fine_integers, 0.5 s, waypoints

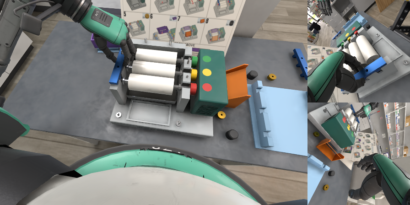R 403 -410 1061, 50 6 -86, 13 98 15, 67, tips 15 6 125, 21 87 126, 4 88 126, -13 88 122, -27 88 109. L 369 156 986, 2 0 -100, 1 100 0, 17, tips 15 -30 124, 24 -62 125, 6 -62 125, -10 -42 56, -22 -42 51. Base. Head 9 60. Camera 106 10 1298, 41 8 -91, 15 -99 -2
40317,-40951,106129,2271,26080,1495,6661,1476,590,12453,2083,8720,12558,359,8782,12565,-1277,8831,12190,-2696,8846,10941,36914,15581,98570,121,31211,3,1667,1519,-3038,12389,2357,-6197,12503,564,-6212,12482,-1039,-4224,5616,-2178,-4176,5129,0,0,0,1517,10465

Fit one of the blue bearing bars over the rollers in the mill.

40298,-40981,106110,2271,26079,1494,6650,1485,572,12452,2102,8749,12580,356,8767,12563,-1280,8815,12189,-2723,8970,10937,36952,15614,98357,113,31207,19,1929,1527,-2918,12391,2368,-6324,12499,574,-6329,12488,-1061,-4250,5580,-2102,-4095,5213,1,-1,0,1515,10459
